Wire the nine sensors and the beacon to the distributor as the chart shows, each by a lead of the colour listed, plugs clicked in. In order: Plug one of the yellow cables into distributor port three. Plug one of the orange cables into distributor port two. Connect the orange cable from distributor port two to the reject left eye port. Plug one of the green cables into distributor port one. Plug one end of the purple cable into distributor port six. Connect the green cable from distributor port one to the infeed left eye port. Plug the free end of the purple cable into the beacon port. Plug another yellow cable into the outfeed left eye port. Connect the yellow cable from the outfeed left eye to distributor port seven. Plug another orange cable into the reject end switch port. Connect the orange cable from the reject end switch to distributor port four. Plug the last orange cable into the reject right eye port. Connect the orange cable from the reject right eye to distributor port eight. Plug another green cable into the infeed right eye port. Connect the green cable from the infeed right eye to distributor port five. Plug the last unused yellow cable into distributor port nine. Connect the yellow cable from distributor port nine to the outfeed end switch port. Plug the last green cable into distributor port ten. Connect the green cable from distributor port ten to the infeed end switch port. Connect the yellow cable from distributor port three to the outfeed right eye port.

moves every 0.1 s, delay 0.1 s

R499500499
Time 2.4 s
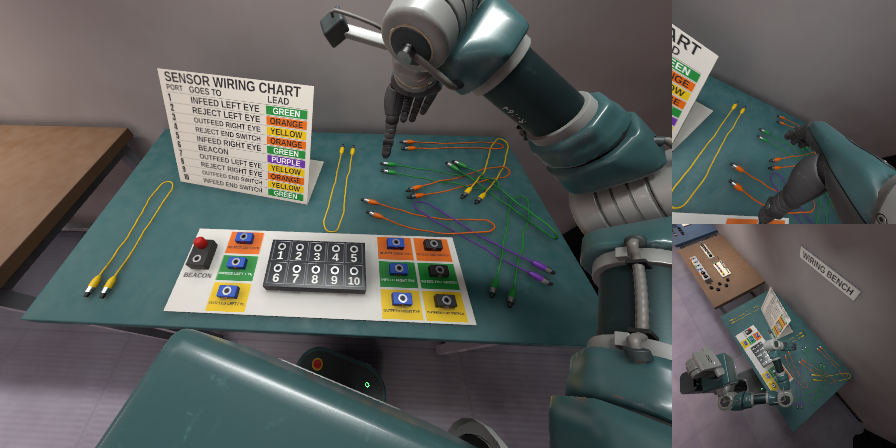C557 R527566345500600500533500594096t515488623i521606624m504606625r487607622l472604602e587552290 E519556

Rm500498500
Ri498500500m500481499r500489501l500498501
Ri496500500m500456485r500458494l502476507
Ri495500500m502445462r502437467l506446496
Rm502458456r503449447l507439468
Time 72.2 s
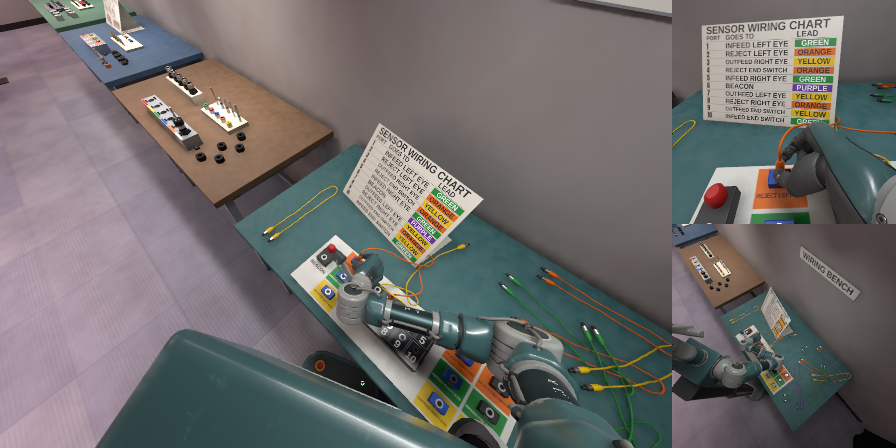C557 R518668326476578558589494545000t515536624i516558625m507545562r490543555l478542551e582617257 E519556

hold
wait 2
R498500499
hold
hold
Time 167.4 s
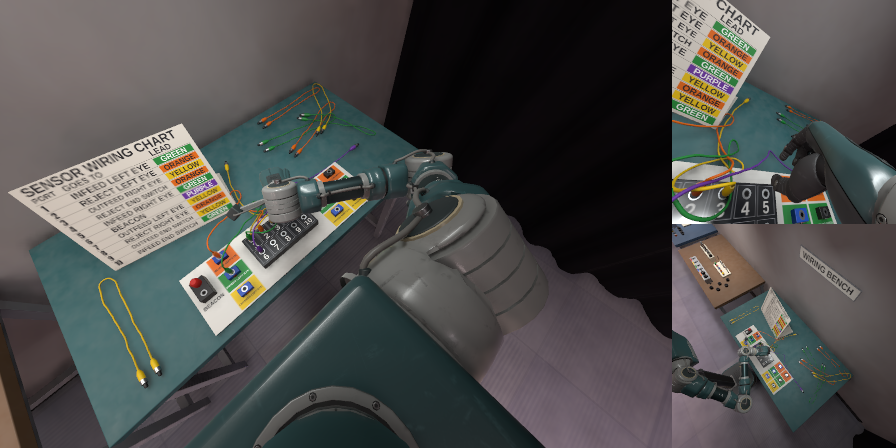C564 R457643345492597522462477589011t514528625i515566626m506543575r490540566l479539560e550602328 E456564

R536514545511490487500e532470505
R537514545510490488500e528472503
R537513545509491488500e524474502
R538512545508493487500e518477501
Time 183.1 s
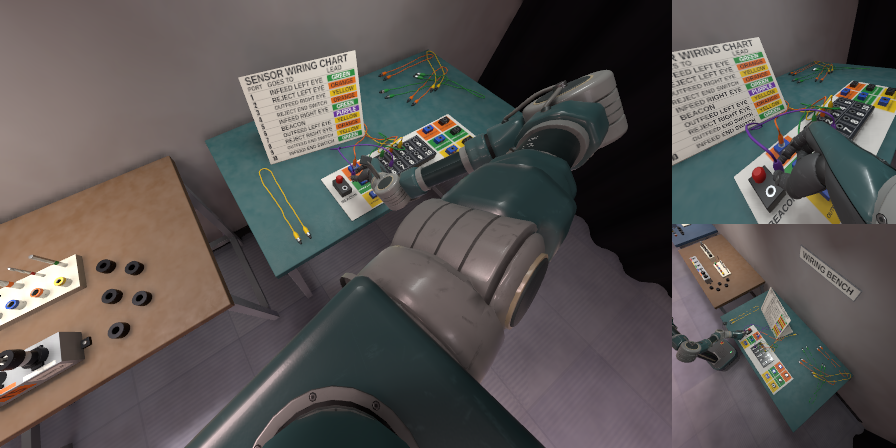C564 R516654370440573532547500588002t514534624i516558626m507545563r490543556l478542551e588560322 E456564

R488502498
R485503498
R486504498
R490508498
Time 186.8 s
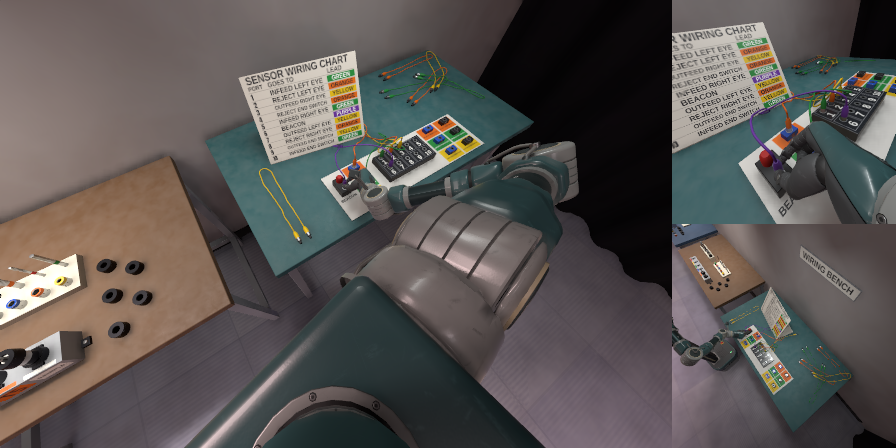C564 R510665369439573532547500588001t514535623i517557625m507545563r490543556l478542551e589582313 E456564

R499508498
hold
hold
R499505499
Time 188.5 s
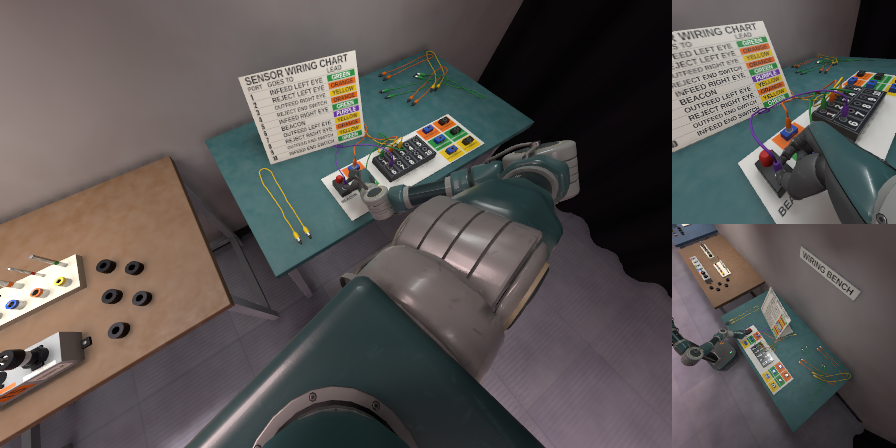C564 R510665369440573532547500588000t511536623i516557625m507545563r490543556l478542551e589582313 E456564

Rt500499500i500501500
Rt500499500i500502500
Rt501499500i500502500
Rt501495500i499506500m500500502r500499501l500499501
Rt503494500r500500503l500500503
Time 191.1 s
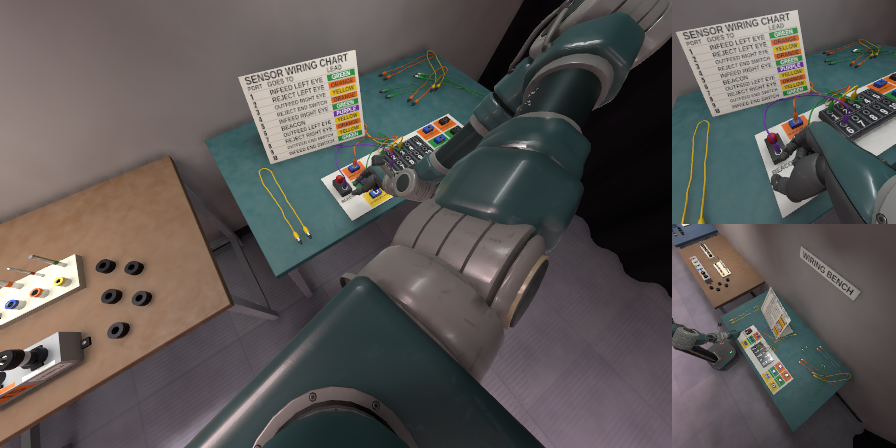C564 R516649353435576496514517598011t515528625i515566626m506543574r490540566l478539560e577536330 E456564

R496493485489487497500
R496493485489487498500
R496494486488489498500
R497496488487491497500
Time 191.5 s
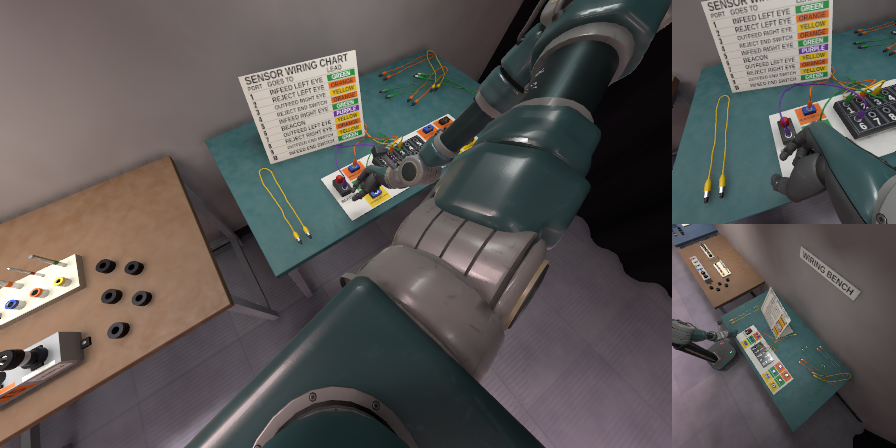C564 R515646345441575471496533594011t515528625i515566626m506543574r490540566l478539560e575527330 E456564

R498497491486494496500
R499499493486497496500e532521480
R498500494486500497500e525524485
R496501494484502498500
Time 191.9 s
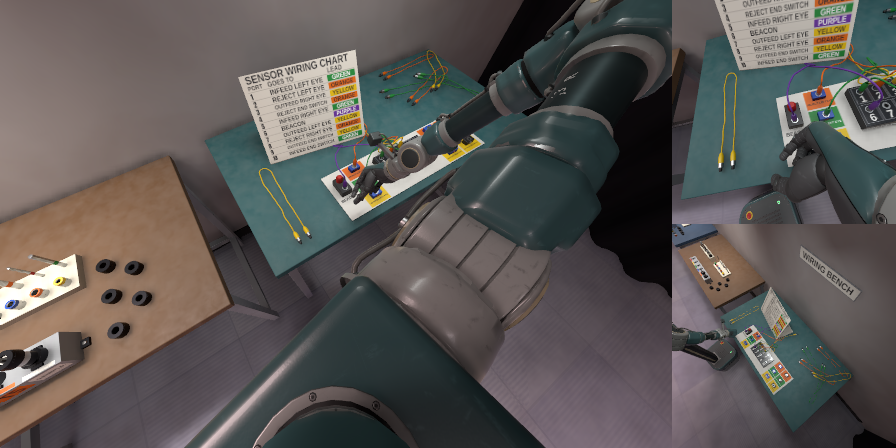C564 R515645342448570451490552585011t515528625i515566626m506543574r490540566l478539560e583530324 E456564

R497502498484504497500
R498502501485506497500
R499502503486508497500
R500503504486509497500
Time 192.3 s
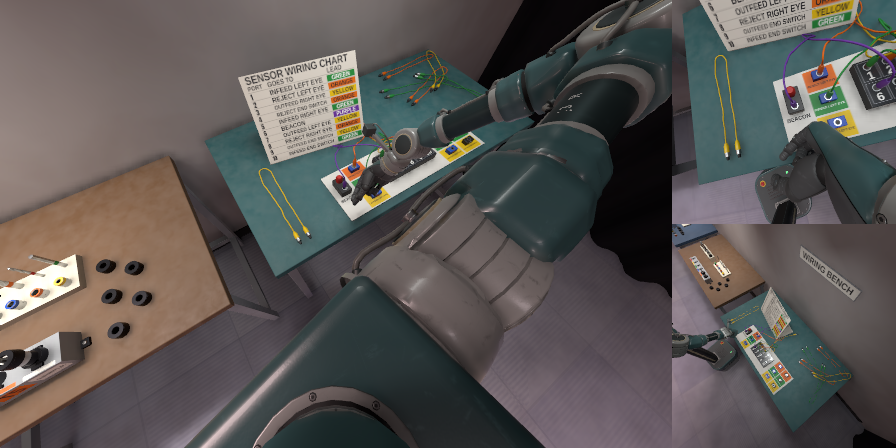C564 R514645340447559439497570571011t515528625i515566626m506543574r490540566l478539560e587537322 E456564

R499503505486509496500
R498502505487509496500
R495502505487507494500
R491502505488504491500
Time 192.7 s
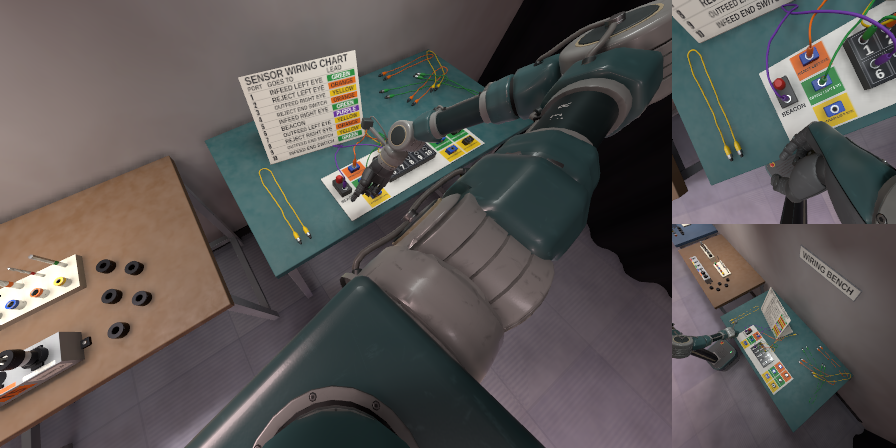C564 R514646343441549436510584554011t515528625i515566626m506543574r490540566l478539560e586543323 E456564

R487501504490500488500
R485499503492496486500
R484499501494494486500
R484499500496492486500
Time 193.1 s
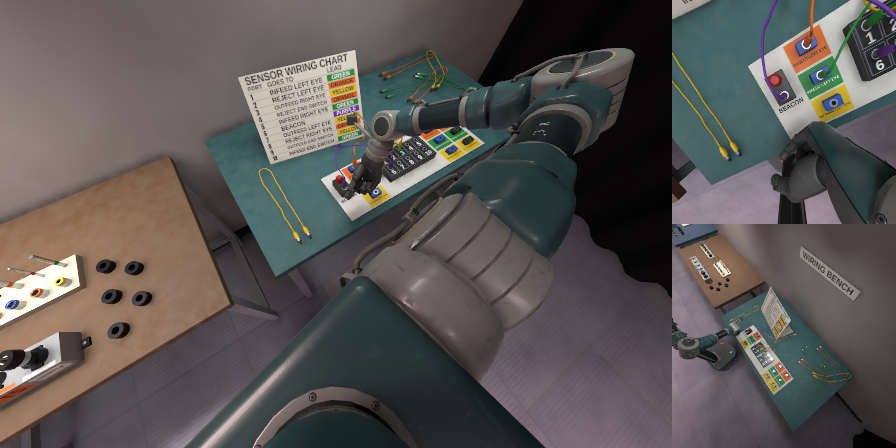C564 R509647345448547429525588540011t515528625i515566626m506543574r490540566l478539560e584557326 E456564

R483498498497490486500
R481497497499489487500
R479498494500489488500
R478498491501490490500
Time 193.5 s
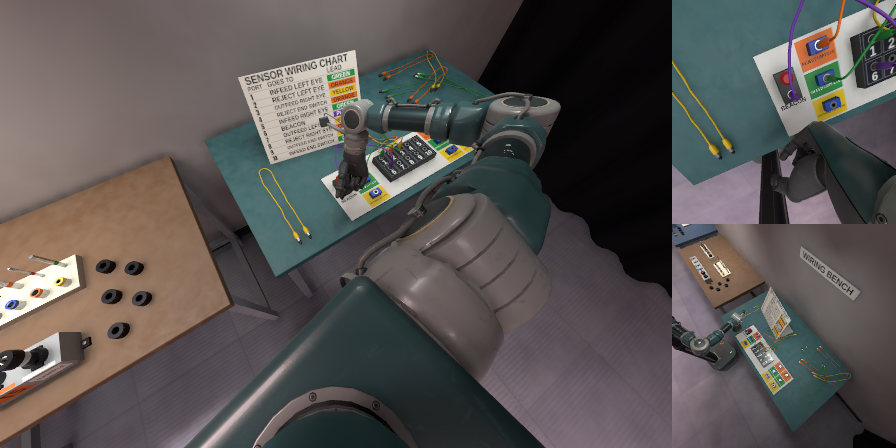C564 R503646345468552421538584540011t515528625i515566626m506543574r490540566l478539560e575574329 E456564

R484498492501493494500
R493499495
hold
R501499499500500500500
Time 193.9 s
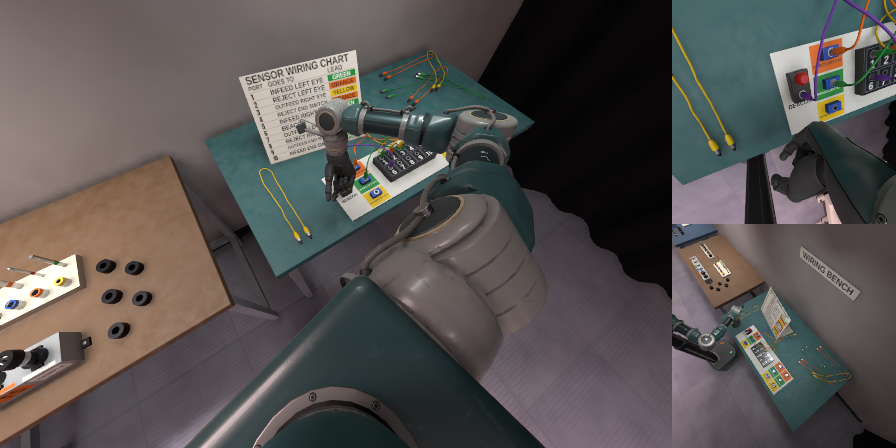C564 R497646343482555419542579545011t515528625i515566626m506543574r490540566l478539560e568581332 E456564

hold
hold
Re499493504
Re499485507
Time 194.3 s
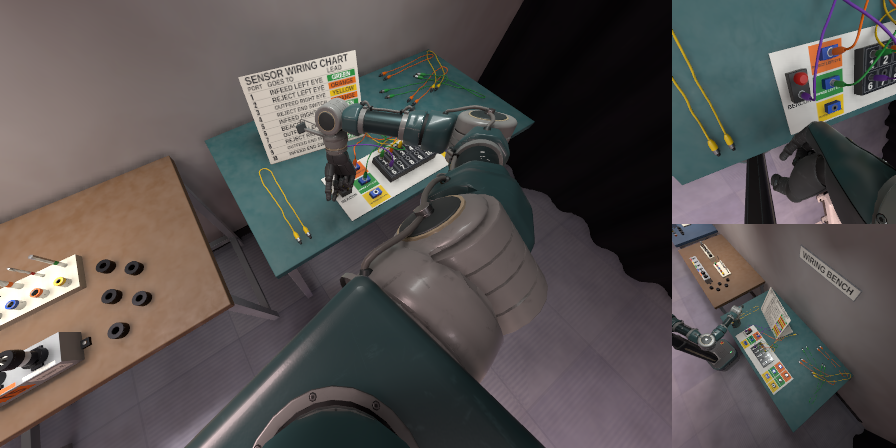C564 R497646343482555419542579545011t515528625i515566626m506543574r490540566l478539560e567581332 E456564

Re499483507
R500499498e499484506
Re498485506
Re497485506
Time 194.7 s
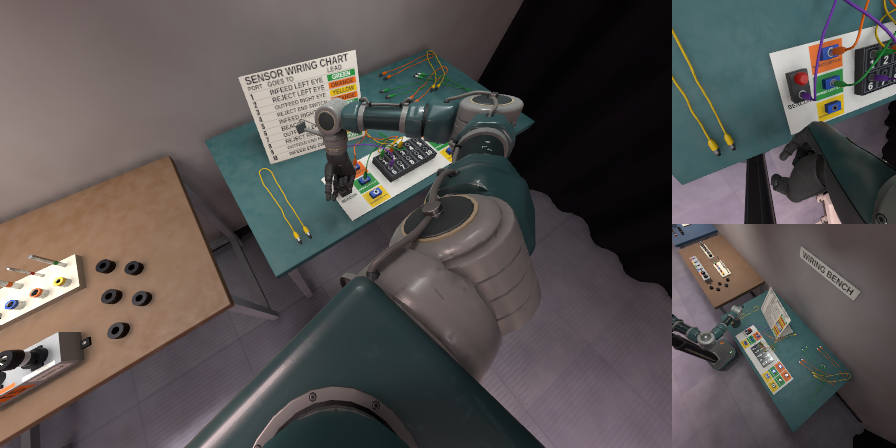C564 R497646343482555419542579545011t515528625i515566626m506543574r490540566l478539560e567574335 E456564

Re498485505
Re497487505
Re496488505
Re495488505
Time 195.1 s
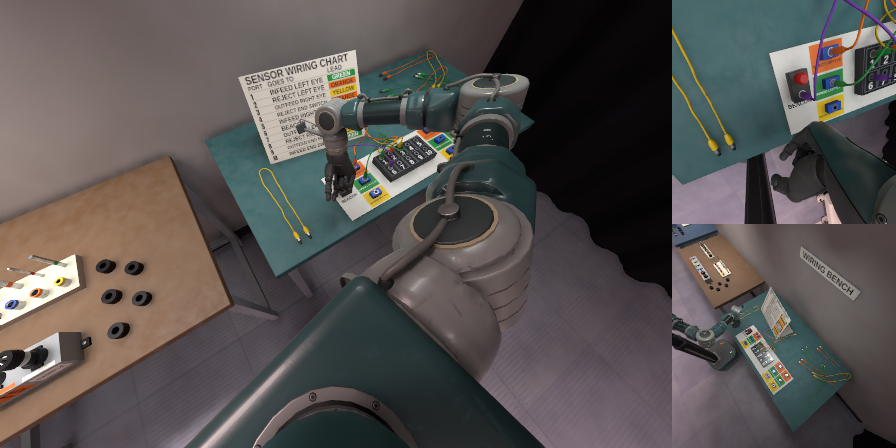C564 R497646343482555419542579545011t515528625i515566626m506543574r490540566l478539560e566568337 E456564

Re496489504
Re496488504
Re494487505
Re493487505
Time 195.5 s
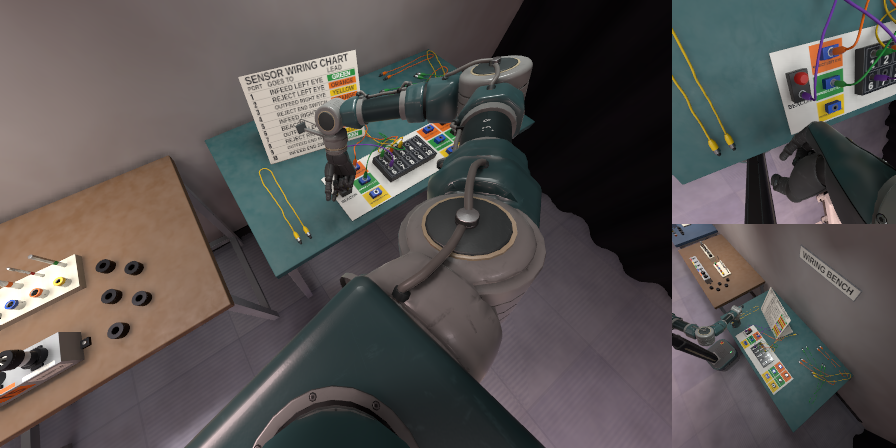C564 R497646343482555419542579545011t515528625i515566626m506543574r490540566l478539560e564563339 E456564

Re494489504
Re494487504
hold
hold
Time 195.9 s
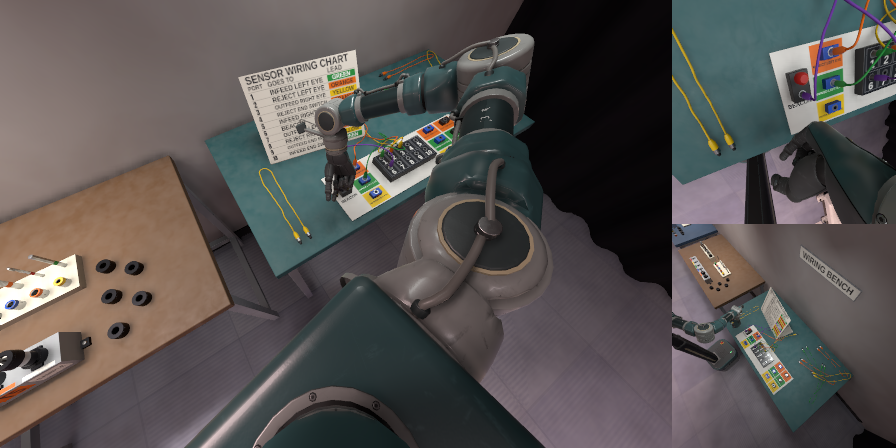C564 R497646343482555419542579544011t515528625i515566626m506543574r490540566l478539560e562557341 E456564

hold
hold
R489503493503502495500
R478506487506504489500
R473509484509505484500
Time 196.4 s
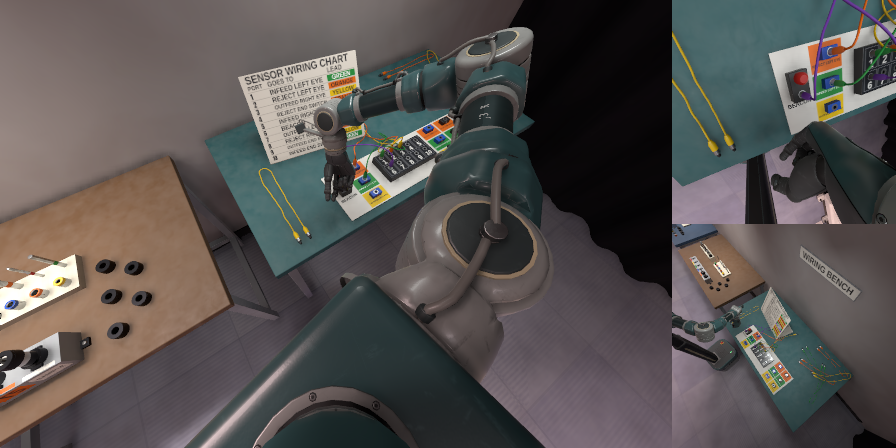C564 R495646342482557420544577545011t515528625i515566626m506543574r490540566l478539560e559556342 E456564

R473511485510505480500
R475511486510505477500e441503512
R478510487509504476500e436503508
R481510489507503475500
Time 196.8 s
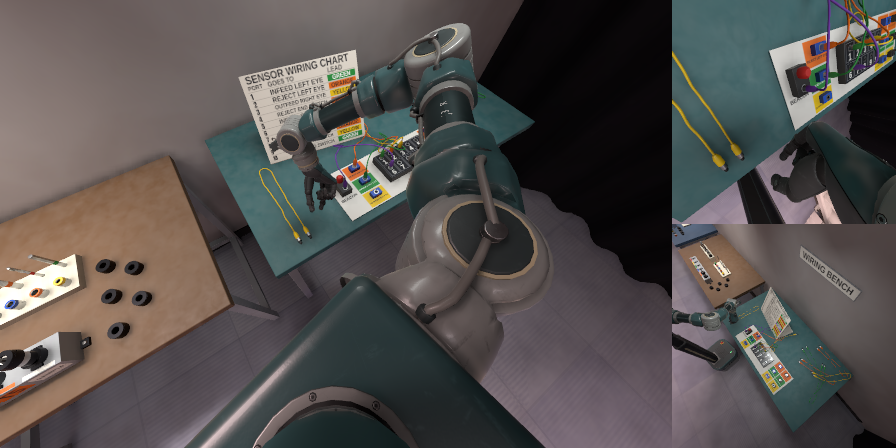C564 R485651336496571430567554550011t515528625i515566626m506543574r490540566l478539560e539558347 E456564

R482511490505502475500
R483514490502501476500
R484516491500500477500
R487519493499499480500
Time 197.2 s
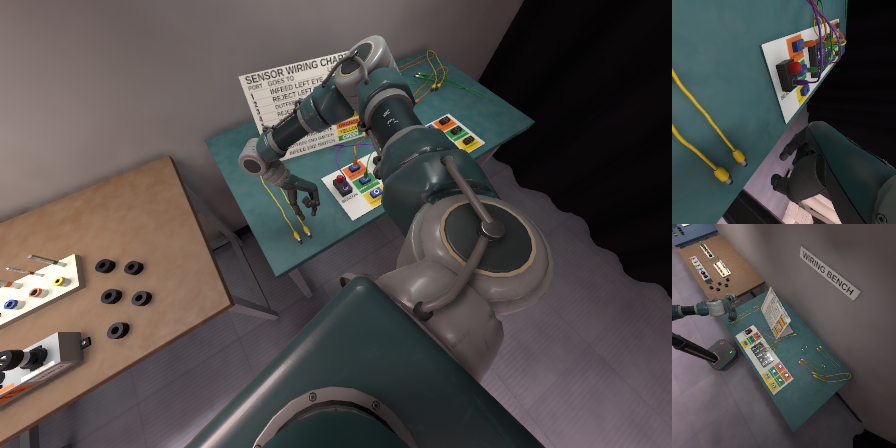C564 R478656333521573435583522551011t515528625i515566626m506543574r490540566l478539560e511563346 E456564

R490521494499498483500
R494521494499499489500
R497518496499499495500
R500511498
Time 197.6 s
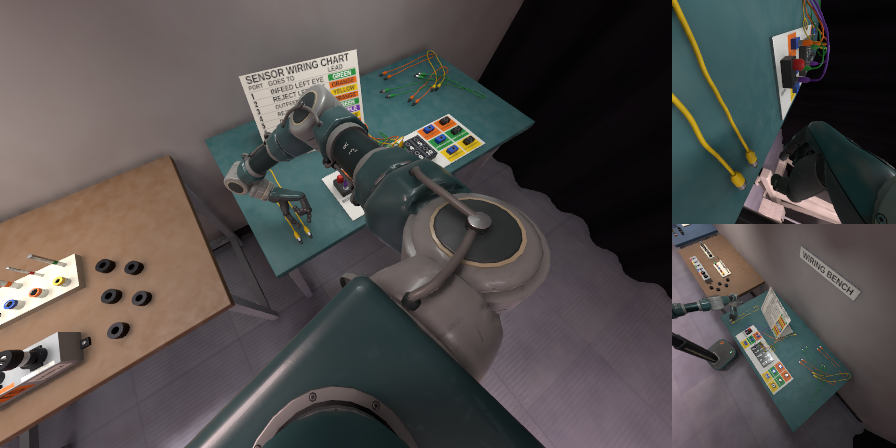C564 R474665331539564434585501552011t515528625i515566626m506543574r490540566l478539560e493577337 E456564

hold
hold
hold
hold
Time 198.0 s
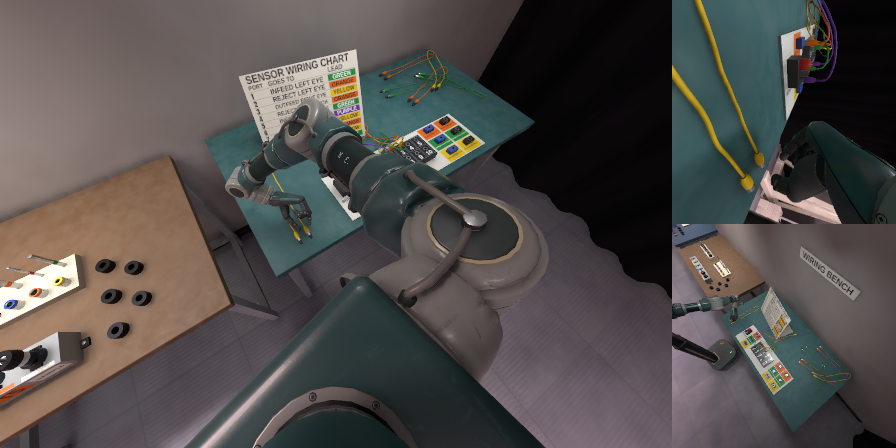C564 R474668331541563434585501553011t515528625i515566626m506543574r490540566l478539560e491579335 E456564

R500512500502500497500
R501524502504500494500
R501526500
R501519499501500498500
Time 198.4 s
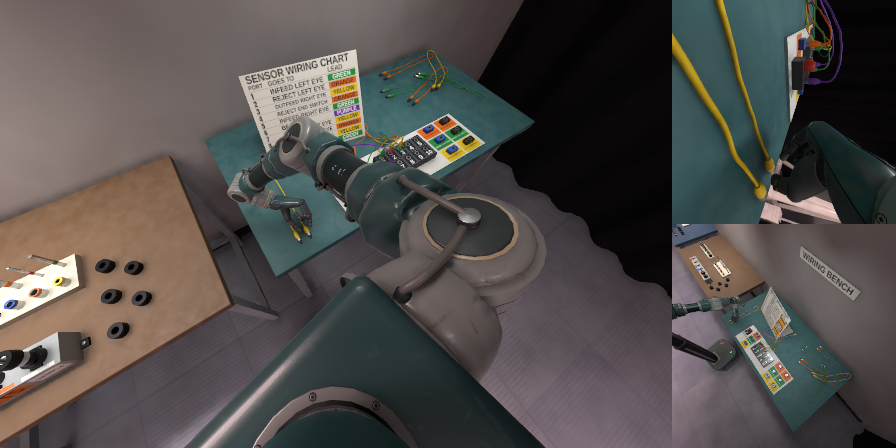C564 R474674332544563436585494553011t515528625i515566626m506543574r490540566l478539560e488585330 E456564

R501510498
hold
R501501498
Rt504500500
Rt505500500
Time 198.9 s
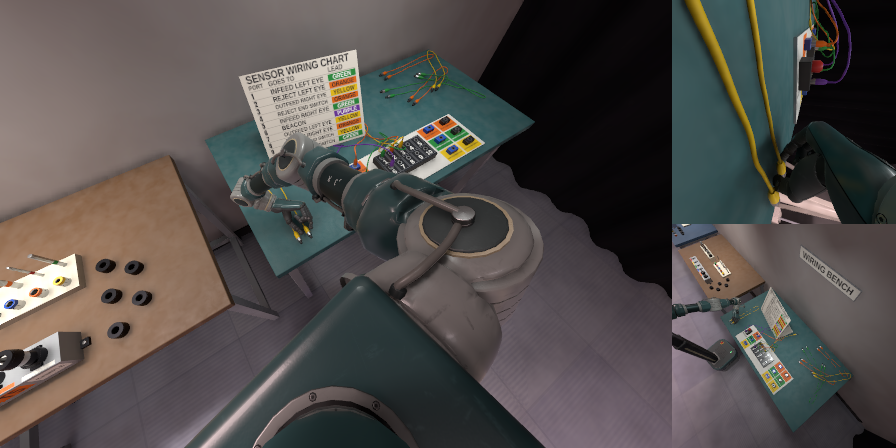C564 R474678332545562436585494553011t512528624i515566626m506543574r490540566l478539560e485590326 E456564

Rt504503500i500496500
Rt503505500i500494500
Ri501494500
Rt503505500i501492499
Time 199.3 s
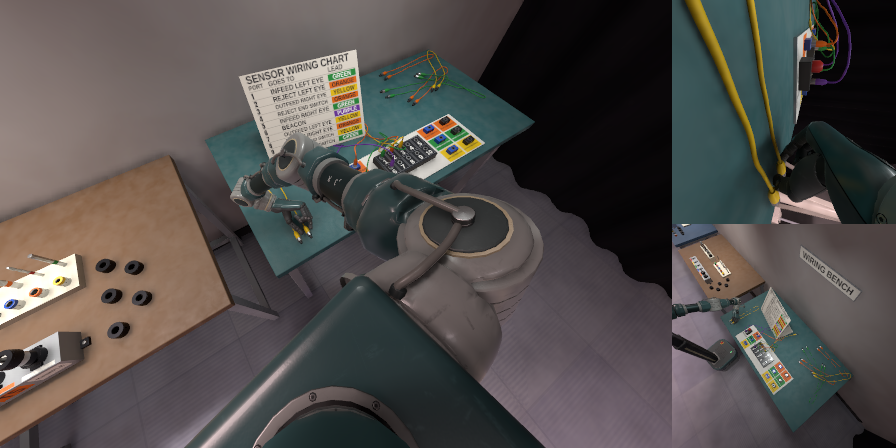C564 R474678332545562436585494553008t512530624i515564626m506543574r490540566l478539560e485590326 E456564

Rt503505500i501491499
Ri501491499
Rt502505500i501491499
Rt503505498i502491497
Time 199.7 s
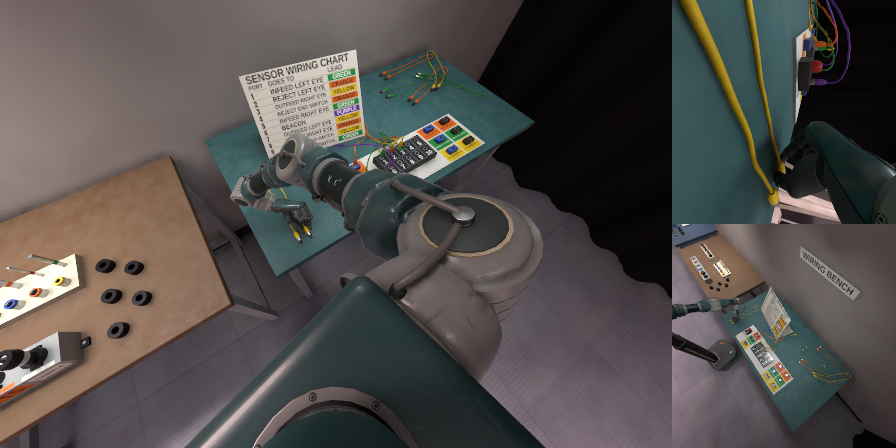C564 R474678332545562436585493553003t513533625i515561627m506543574r490540566l478539560e485590326 E456564

Rt503514495i503483493m500500497r500500498l501500498
R500500498t504523491i505474488r500500497
R501491498500500502500t505526489i506471486m500500497l501501497e504488509
R503480499500501504500m500500497r500500497e512476521
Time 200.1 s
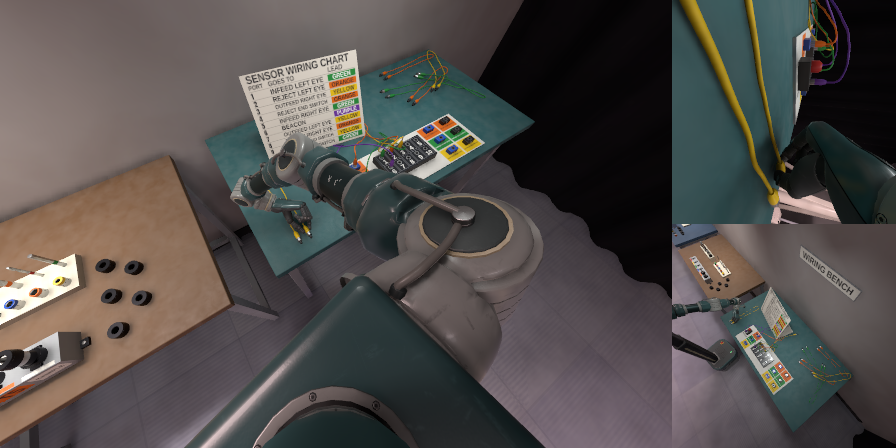C564 R474678332545562436585493553001t513535624i516559626m506544572r490540564l479539558e485590326 E456564

R509472503498502508500i505473487m500500497r500500497l501500497e527466531
R516470505496504512500t504523491i505475489m500500497l500500498e539464535
R519474505495505515500t504526489i505473487m500500497r500500497l500500498
R519480505494505516500m500500497l500500498
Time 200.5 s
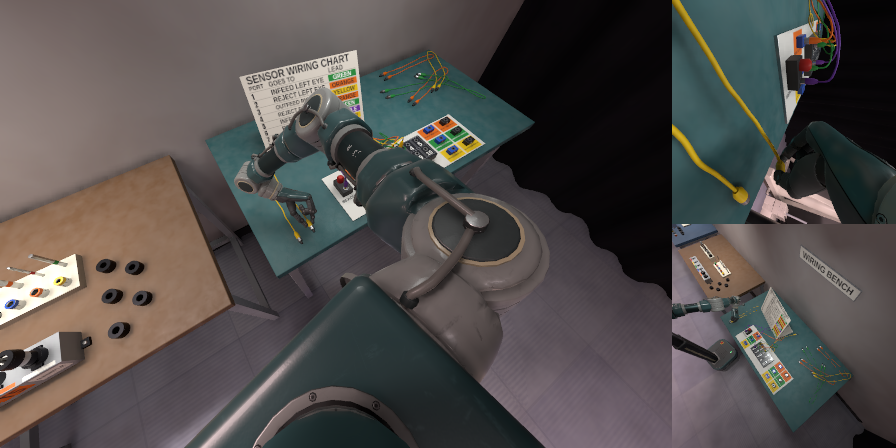C564 R479667333533565432587507549001t514535624i516558626m506544569r490540561l479540555e497577338 E456564

R519485506494504515500m500500497r500501497l500501498
R519489506495504515500m500500497l500501498
R519491506496504516500
R519491506496504516500t504522491i504476489m500501498r500501498l500501498
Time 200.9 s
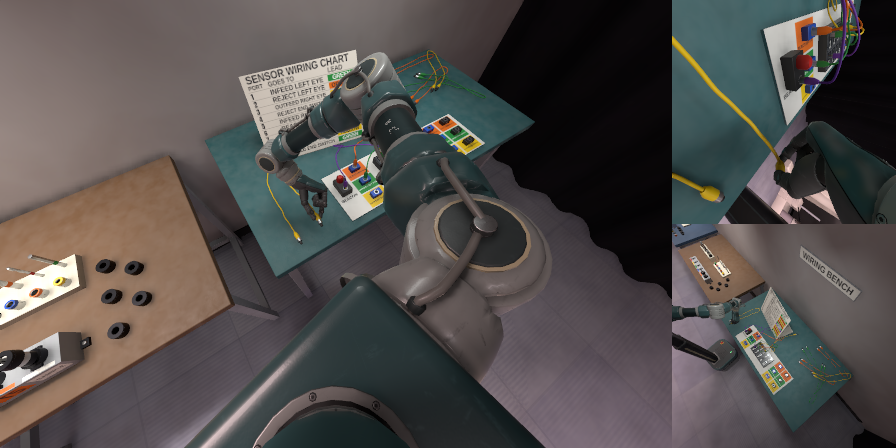C564 R486661336513565425585532542001t513535624i517558626m506544565r490541558l478541553e517568346 E456564

R519492506496504516500t503515495i502483494m500501498
R519493506496503516500t503511497i502487496r500501499
R519494506497503517500t502512496r499502499
R518494506499503517500
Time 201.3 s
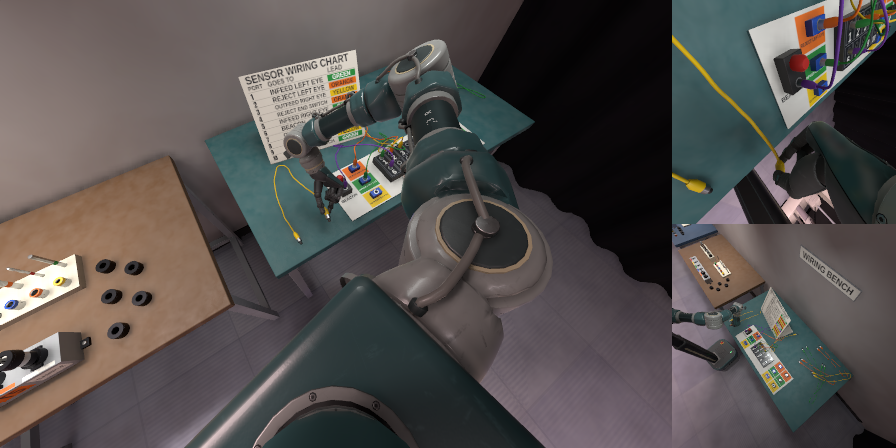C564 R493658339493561421576554536003t514534624i516558626m506545563r490542556l478542551e538563347 E456564

R518494506500503516500
R518493506500503516500
R517493506501503517500
R517494506503503517500
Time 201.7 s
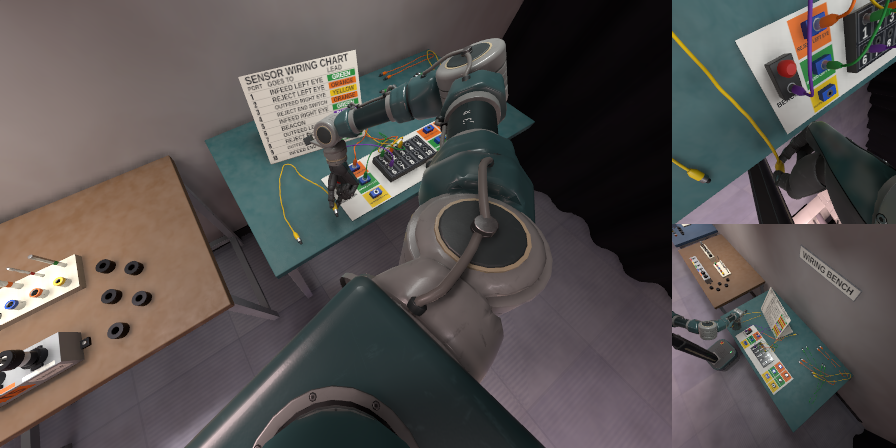C564 R500655342474557422562572532003t514534624i516558626m506545563r489543555l478542551e556560343 E456564

R517494506504503516500
R517493506505503516500
R516493506506503516500
R516493506507503515500
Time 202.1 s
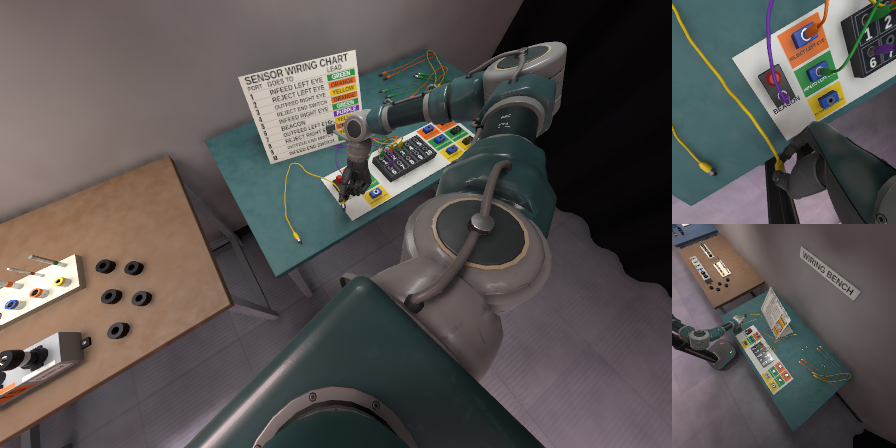C564 R507653346457553427544583535003t514534624i516558626m506545563r489543555l478542551e572558335 E456564

R516493505508503515500
R516493505510503514500
R516494505511503513500
R516494505511503512500
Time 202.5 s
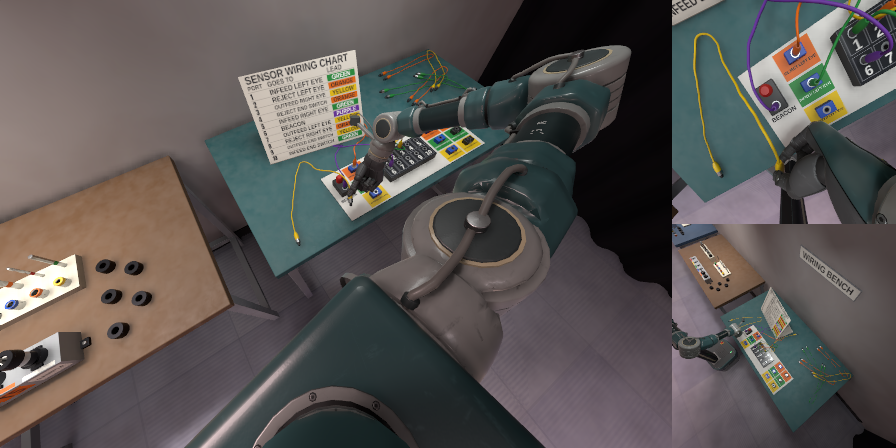C564 R513650349443551436527585545002t514534624i516558626m506545563r489543555l478542551e584554326 E456564

R516493505512504512500
R516493506513505511500
R516494505513505509500e519496478
R516494505514505508500e518497477
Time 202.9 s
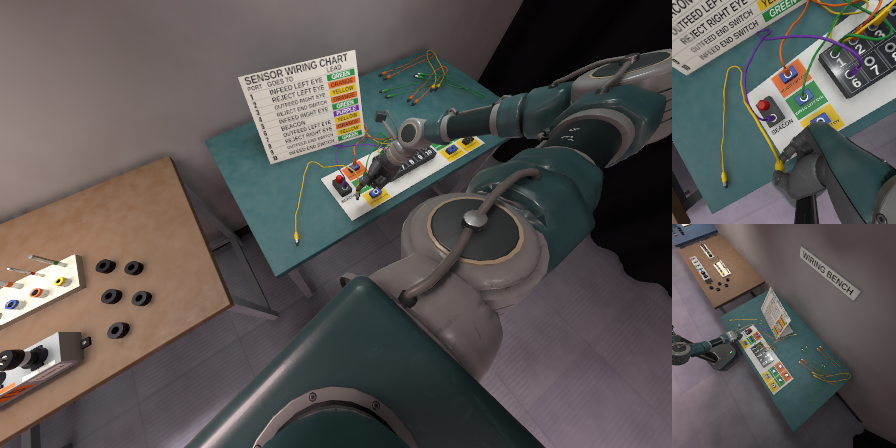C564 R520647353431551449516579559002t514534624i516558626m506545563r489543555l478542551e593550317 E456564

R515493505515505507500e516498477
R515494505515506505500
R514495505515506504500
R515495506515507502500
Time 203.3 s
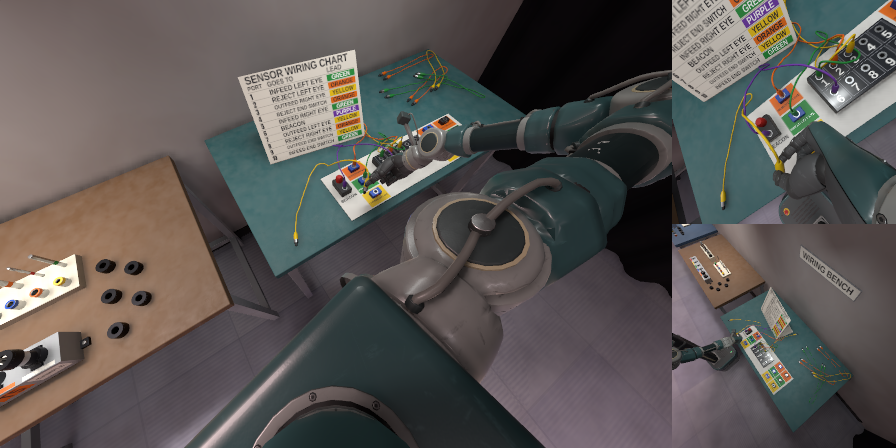C564 R526645356423554467514566574002t514534624i516558626m506545563r489543555l478542551e600549307 E456564

R515495506515507500500
R515496506515507498500
R511497505513507496500
R507497503510506496500
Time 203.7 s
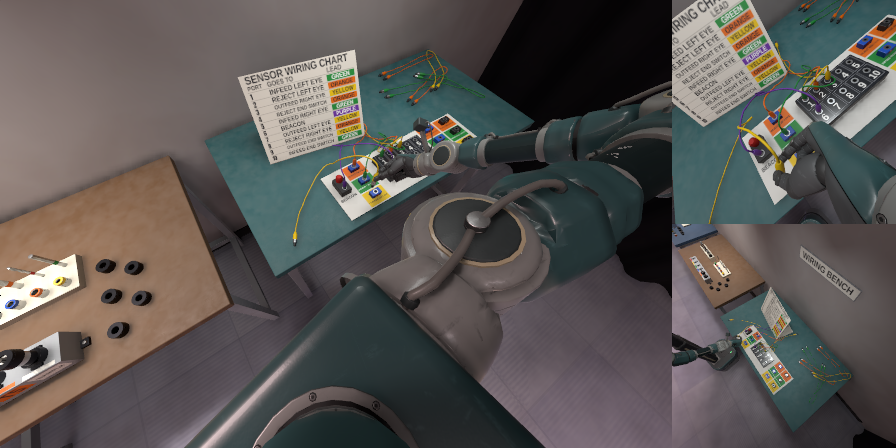C564 R533644361421560488523547585002t514534624i516558626m506545563r489543555l478542551e603546301 E456564

R505499503510505496500t500514495i502484494
R507500504511506494500t500512496i502486495
R510501504512507492500
R510504504512506491500t502513496
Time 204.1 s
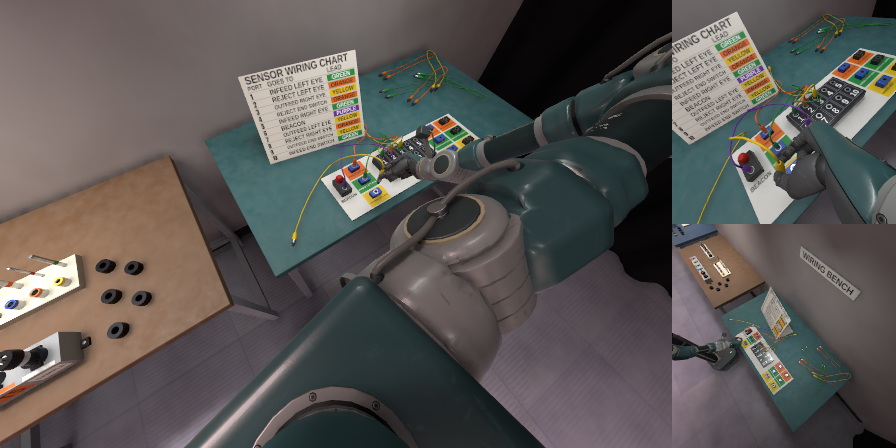C564 R538644363426567505534531589003t513534624i516558626m506545563r489543555l478542551e597536308 E456564

R510507505512506490500i502487495
R509513504512506489500
R508519503511505489500t502514496i502486495
R505522502508503491500t503517495i503483494
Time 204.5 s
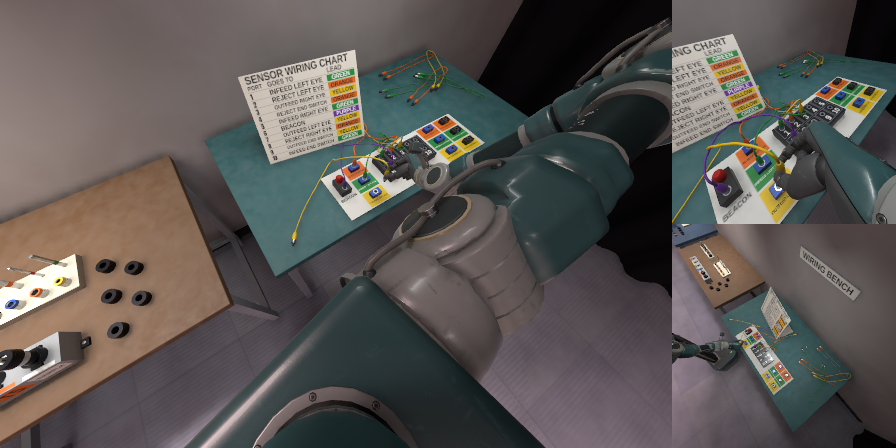C564 R543648366439575523544509589002t513534624i516558626m506545563r489543555l478542551e594538314 E456564

R502521501505502495500t503520493i503481492
R500513500502501498500t503518494i503482493
R500505499t502512496i501487495
hold
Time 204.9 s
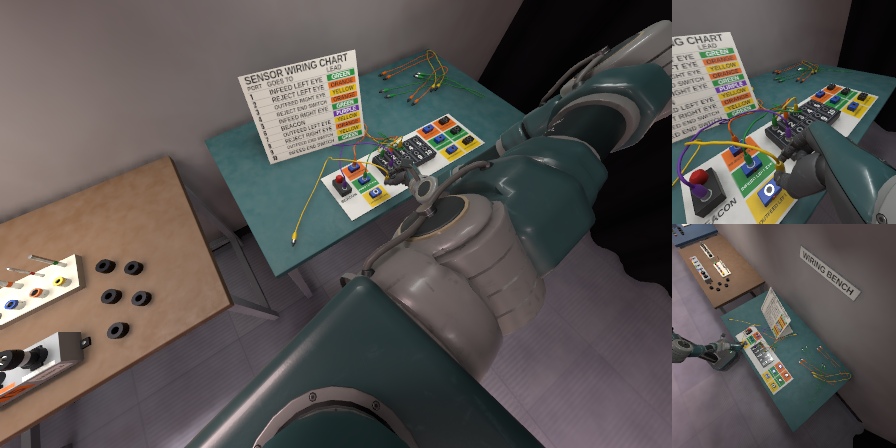C564 R544656367444578529546500589002t513534624i518558626m506545563r489543555l478542551e591546319 E456564

R499499498t503512496
hold
hold
hold
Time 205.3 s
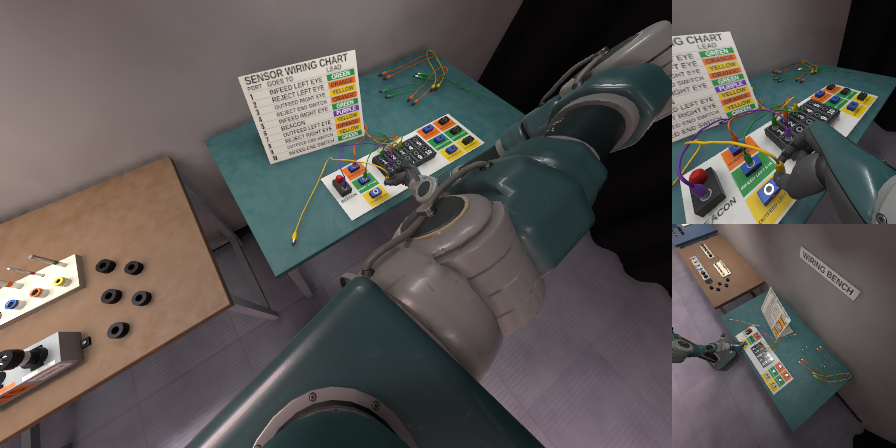C564 R544656367444578529547500589003t513533624i517558626m506545563r489543555l478542551e591546319 E456564

R494501499499499501500
R488503499497497501500
R486503500496497502500
R486504500497497502500
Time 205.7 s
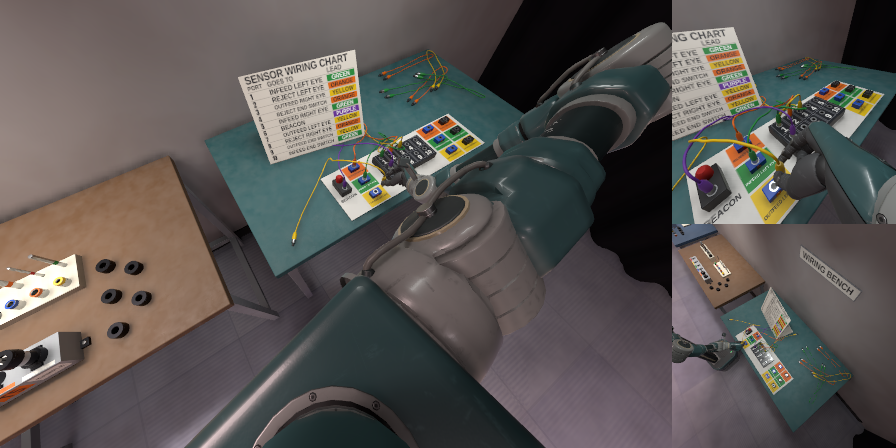C564 R541657367443578525544503590003t513533624i517558626m506545563r489543555l478542551e590547319 E456564

R489507499
R493510499
R497511499t503514496i501488496
R498509498
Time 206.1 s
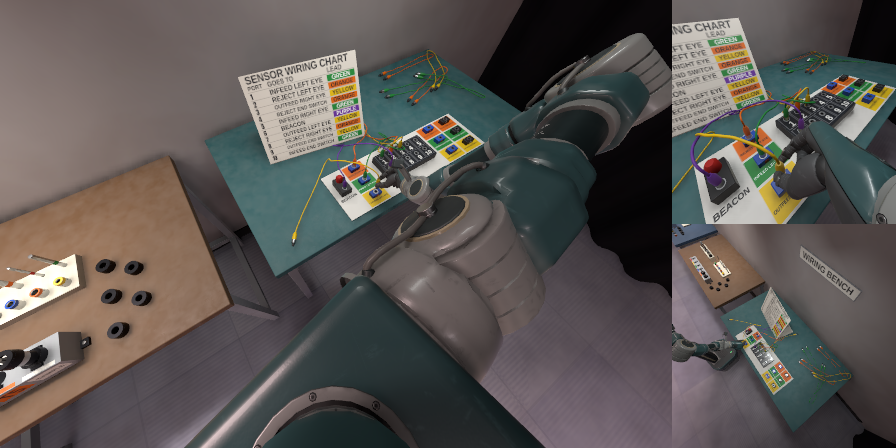C564 R537661367441577523542506590003t513533624i517558626m506545563r489543555l478542551e589550321 E456564

R499505498
R500501499
hold
hold
hold
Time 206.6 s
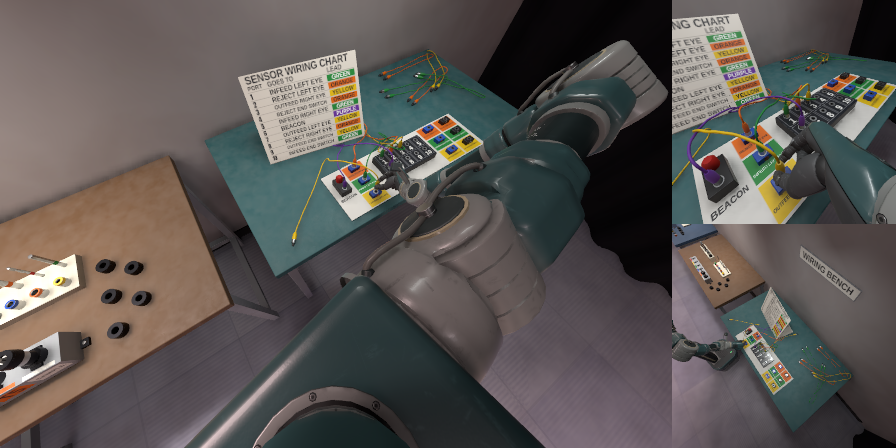C564 R537663367441577523542506590002t514534624i516558626m506545563r489543555l478542551e588552322 E456564

hold
R499500498502502499500
R499501497504504498500
R498503497503503498500
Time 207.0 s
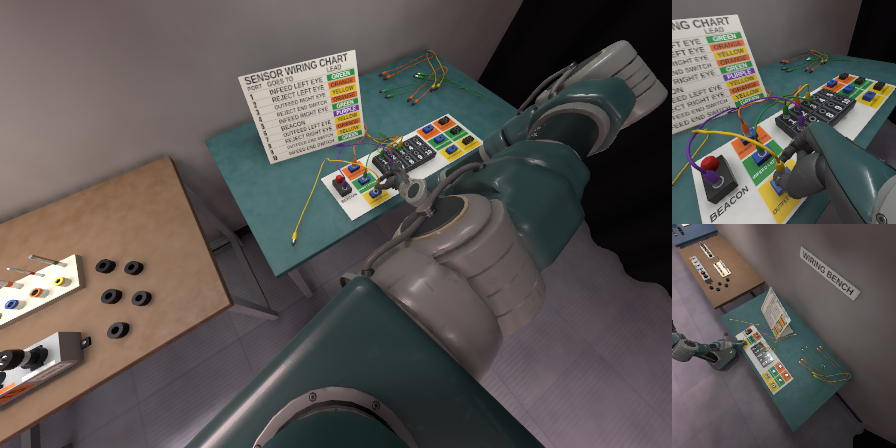C564 R537663367442578524543504590002t514534624i516558626m506545563r489543555l478542551e588553322 E456564

R499504498
R500505499
R500505499
hold
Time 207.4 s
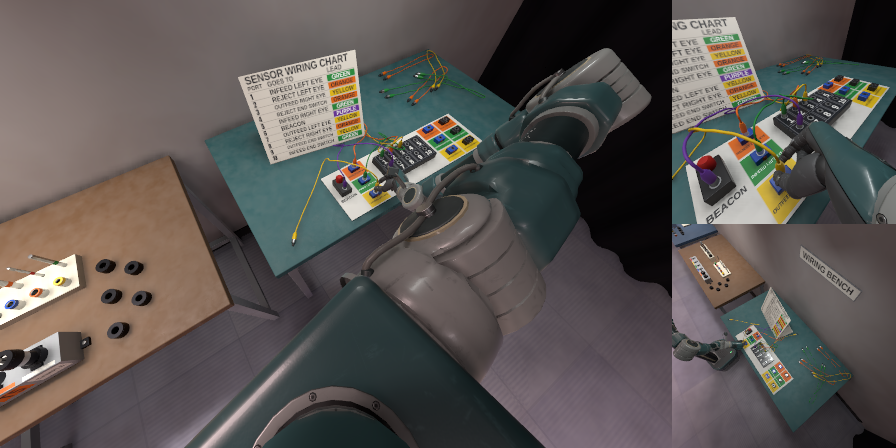C564 R537665367444578528546501589002t514534624i516558626m506545563r489543555l478542551e587555323 E456564

Rt502514495i503486495
Rt502517494i503483494
Rt502520493i503481493
Rt501513496i501487496
